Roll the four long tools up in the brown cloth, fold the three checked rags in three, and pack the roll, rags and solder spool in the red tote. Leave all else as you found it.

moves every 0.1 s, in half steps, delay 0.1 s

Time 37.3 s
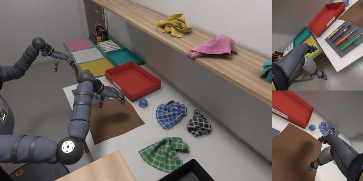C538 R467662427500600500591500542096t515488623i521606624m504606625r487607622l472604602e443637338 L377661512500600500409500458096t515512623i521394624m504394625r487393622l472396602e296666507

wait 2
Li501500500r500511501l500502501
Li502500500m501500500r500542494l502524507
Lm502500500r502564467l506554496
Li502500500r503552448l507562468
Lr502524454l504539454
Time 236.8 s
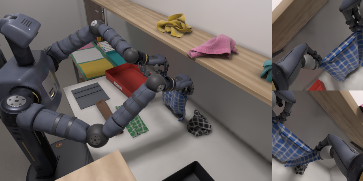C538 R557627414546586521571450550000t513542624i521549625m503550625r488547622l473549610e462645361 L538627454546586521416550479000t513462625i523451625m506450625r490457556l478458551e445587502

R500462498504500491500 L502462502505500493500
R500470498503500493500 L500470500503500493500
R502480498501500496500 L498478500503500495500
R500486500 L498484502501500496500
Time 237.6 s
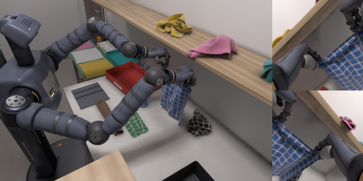C538 R557616414552581525567443548000t513542624i521549625m503550625r488547622l473549610e463642362 L539616455553582523420557480000t513462625i523451625m506450625r490457556l478458551e443583502

hold
R442518472497500505500 L442518474499500506500e488484502
R384536446494500511500 L384536446496500511500e482472503
R363562434493500516500 L362560436494500513500e489484498
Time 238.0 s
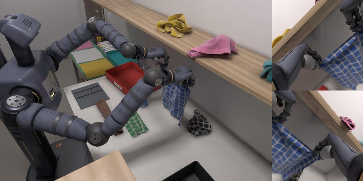C538 R553618412551582524567444548000t513542624i521549625m503550625r488547622l473549610e461645358 L535618453551583523419555480000t513462625i523451625m506450625r490457556l478458551e442582502

R370604439491500518500 L371602441493500518500e508508488
R402634457490500522500 L405632459492500524500e524532485
R453626478489500527500 L454626480489500527500e529546492
R485590495490498524500 L485590495490498522500e523540502
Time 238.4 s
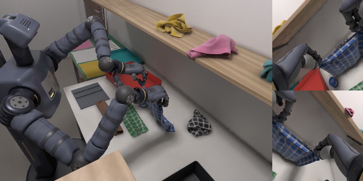C538 R526638399541589518574455551000t513542624i521549625m503550625r488547622l473549610e448663340 L507638440541589518413544478000t513462625i523451625m506450625r490457556l478458551e443583500

R494544501 L494542501e511520502
L496510501499500504500
hold
hold
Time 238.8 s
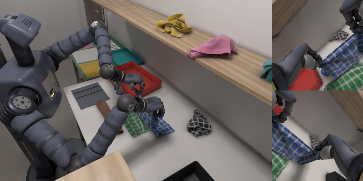C538 R524650399532594515578465553000t513542624i521549625m503550625r488547622l473549610e445666339 L505650439532594514409534475000t513462625i523451625m506450625r490457556l478458551e446588500

hold
R495502497 L496502501
R484502493 L489502496
R475504488 L482502493
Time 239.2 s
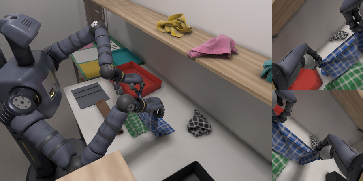C538 R523651398532594515578466553000t513542624i521549625m503550625r488547622l473549610e445666339 L505651439531594514409534475000t513462625i523451625m506450625r490457556l478458551e446588500

R471506485 L478502492
R466508484 L476502490
R466508484 L476504490
R471506485 L478504490
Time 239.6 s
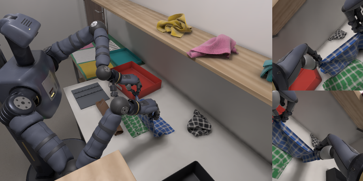C538 R517652395532594515578465553000t513542624i521549625m503550625r488547622l473549610e441668334 L500651437531594514409534475000t513462625i523451625m506450625r490457556l478458551e446588499

R475504486 L480502492
R482504491 L487502494
R487504494 L491502498
hold
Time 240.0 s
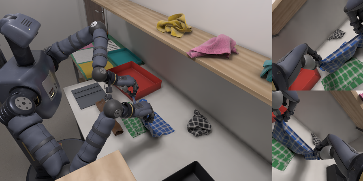C538 R512653393532594515578465553000t513542624i521549625m503550625r488547622l473549610e437670331 L496652435532594514409534475000t513462625i523451625m506450625r490457556l478458551e446588497

R498500498
L498500502
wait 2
R507498503 L505498505500498500500
R516496507500496500500 L510498508500494500500e497494496
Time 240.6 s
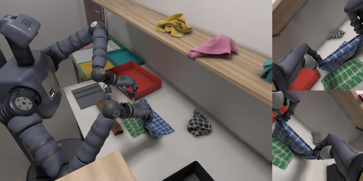C538 R511653393532594515578465553000t513542624i521549625m503550625r488547622l473549610e436670330 L496652435531594514409534476000t513462625i523451625m506450625r490457556l478458551e446588497

R527496513500494500500 L514498512500490500500
R534496518500492500500 L519498513500488500500
R541496523500490500500 L525500516500486500500
R545496524500488500500 L530502519500486502500
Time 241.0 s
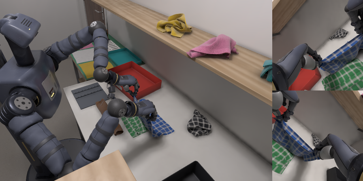C538 R516652395531594516575466556000t513542624i521549625m503550625r488547622l473549610e440668333 L499651437530594516411534470000t514462625i523451625m506450625r490457556l478458551e446587496

R546498526500488500500 L533508522
R544500526498490500500 L533516524498498502500
R542512527 L533522524
R541520525 L533526522
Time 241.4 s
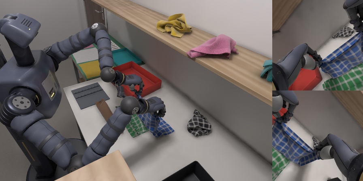C538 R525652401529594518571467562000t513543624i521549625m503550626r488547622l473549610e446665340 L505653441528594517413533464000t514462625i523451625m506450625r490457556l478458551e447590497

R539528523498500500500 L532530520e505516507
R537530522498500502500 L530530521498500502500
R535532522 L530530521
R533534522 L530532521
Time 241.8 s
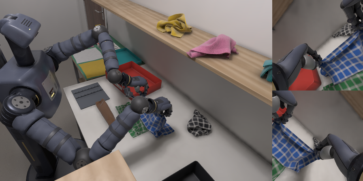C538 R534657406527595517571468563000t513543624i521549625m503550626r488547622l473549610e450664346 L512659445527595517412531464000t514462625i523451625m506450625r490457556l478458551e449594499

R532536520498500500500 L528532521
R534534518 L530530519498500502500
R534532520498500502500 L530528519
R532532520 L530530521498500502500
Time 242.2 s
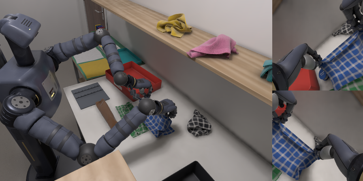C538 R541665411527595516571469563000t513543624i521549625m503550626r488547622l473549610e452664352 L519666449526595516412530463000t514462625i523451625m506450625r490457556l478458551e450599501

R530528521 L530528521
R530528519498500502500 L528526519498500502500e507536515
R525524516 L523520516e507534513
R521518514 L519518515
